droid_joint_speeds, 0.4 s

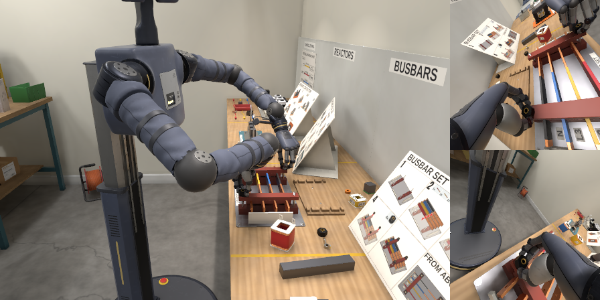R joints 58 28 -83 99 96 -72 -70, 366 -15 939, 0 -1 -100, -68 73 -1, 19, tips 13 29 124, 24 64 125, 6 62 125, -10 40 58, -21 40 53. L joints 64 66 -92 106 80 -32 -13, 482 242 937, 0 0 -100, -62 78 0, 21, tips 14 -30 124, 25 -66 125, 6 -65 125, -9 -40 58, -21 -40 53. Torso joints 819. Base. Camera 559 -986 1464, -24 90 -36, 97 25 -1

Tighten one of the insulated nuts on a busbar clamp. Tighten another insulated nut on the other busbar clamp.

[-0.36, 0.38, 0.17, 0.66, -1.21, 0.65, 2.08, 0.96, 0.000, 0.000, 0.000, 0.000, 0.000, 0.000, 0.000, 0.000, 0.000, 0.000, 0.004, -0.006, 0.000, 0.000, 0.000, -0.03, -0.26, 0.22, -0.55, 1.22, -0.80, -2.19, 0.94, 0.000, 0.000, 0.000, 0.002, 0.004, -0.001, 0.000, 0.000, 0.000, -0.002, -0.002, -0.001, -0.001, -0.003, -0.002, -0.004, 0.000, 0.000, 0.000]
